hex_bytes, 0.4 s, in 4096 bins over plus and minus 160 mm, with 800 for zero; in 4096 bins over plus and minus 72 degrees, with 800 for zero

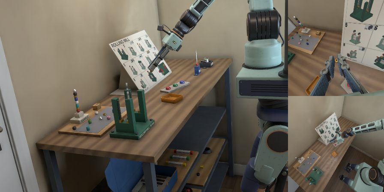R -4 372 1567, -70 71 -11, -15 0 99, 12. Base. Camera 516, -4 31 95, 99 12 0

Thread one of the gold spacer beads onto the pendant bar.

5E9AC24C976480789AEE9800800800
